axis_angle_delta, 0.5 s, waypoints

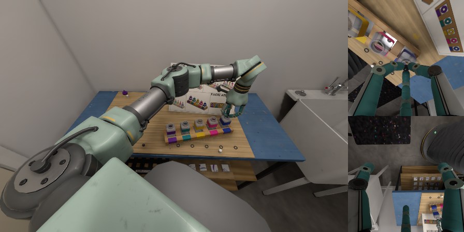R 334 -421 278, 0 0 -100, 0 100 0, 142, tips 0 -82 147, 71 41 147, -71 41 147. L 594 26 134, 0 0 -100, 93 36 0, 10, tips 0 13 145, 12 -6 145, -11 -6 145. Base. Head 32 47. Camera 93 40 568, 57 37 -73, 54 -84 0

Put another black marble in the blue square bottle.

right position: 0.0 0.0 0.0
left position: -0.1 0.2 1.3; rotation: 0.11 0.10 -0.99 0.5; gripper: 1.8; thumb: 0.0 0.5 0.1; index: 0.4 -0.3 0.1; middle: -0.4 -0.3 0.1
base: 0.0 0.0 0.0
